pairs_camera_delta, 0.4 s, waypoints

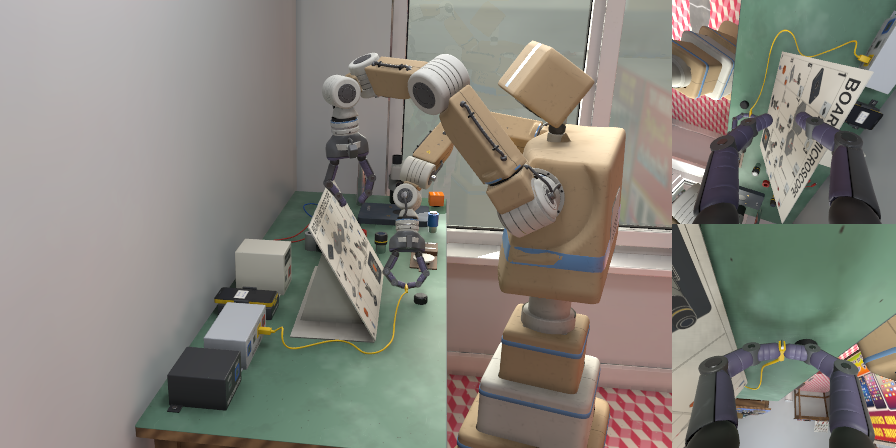R 179 166 1865, -2 99 -15, 100 3 4, 1, tips 0 -11 129, 0 7 130. L 36 -56 1618, 11 94 33, -97 16 -16, 26, tips 0 22 146, 0 -21 146. Base. Camera 785, 1 -94 -33

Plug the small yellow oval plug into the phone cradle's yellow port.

R: position x=-3 y=-22 z=-38 rotation rx=-1.5 ry=-12.4 rz=+7.0 grip=-1 thumb thumb_x=+0 thumb_y=+20 thumb_z=-16 index index_x=+0 index_y=-28 index_z=-25 | L: position x=+34 y=+30 z=+9 rotation rx=+2.6 ry=-4.8 rz=-17.2 grip=+4 thumb thumb_x=+0 thumb_y=+2 thumb_z=+0 index index_x=+0 index_y=-2 index_z=+0 | base forward=+0 left=+0 turn_left=+0.1
